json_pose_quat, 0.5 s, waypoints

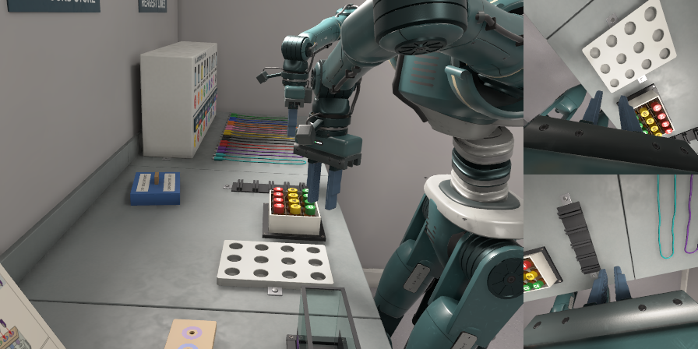R 344 -266 138, -1 0 -100, -1 -100 0, 13. L 307 164 121, 0 -1 -100, 71 -71 0, 30. Base. Camera 414 942 426, 0 -95 -32, -100 -2 5
{"right": {"position": [0.344, -0.266, 0.138], "rotation": [0.002, 1.000, -0.003, -0.004], "gripper": 0.013}, "left": {"position": [0.307, 0.164, 0.121], "rotation": [0.003, 0.924, 0.384, -0.002], "gripper": 0.030}, "base": [0.000, 0.000, 0.000]}

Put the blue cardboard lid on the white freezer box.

{"left": {"position": [0.305, 0.272, 0.137], "rotation": [0.000, 0.923, 0.384, -0.002]}}
